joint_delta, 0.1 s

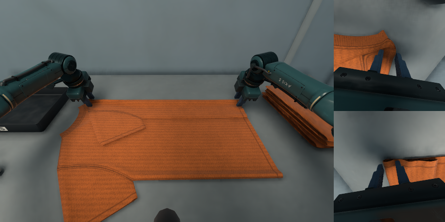R joints 76 31 -69 51 -113 73 -73, 680 -306 826, 33 0 -94, -94 0 -33, 30. L joints 78 34 -75 51 72 -70 -73, 677 327 826, 34 -1 -94, 94 1 34, 30. Torso joints 303. Base. Head 0 40. Camera 114 0 1241, 77 0 -64, 0 -100 0

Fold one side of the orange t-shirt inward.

R502495500489501499495501 L501497500494500500497500 B500500500
